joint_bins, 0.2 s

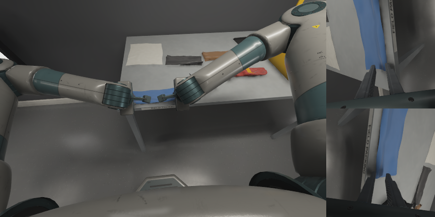R joints 99 28 -119 137 -137 83 28, 544 -113 888, 60 0 -80, 80 1 60, 26. L joints 84 31 -100 137 -139 95 17, 544 105 888, 60 0 -80, -80 -1 -60, 26. Torso joints 669. Base. Head -6 54. Camera 128 -7 1384, 58 -6 -82, -10 -100 0

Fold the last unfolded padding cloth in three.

138 132 135 123 156 117 114 53 135 130 139 122 156 122 119 52 128 128 128 128 128 128
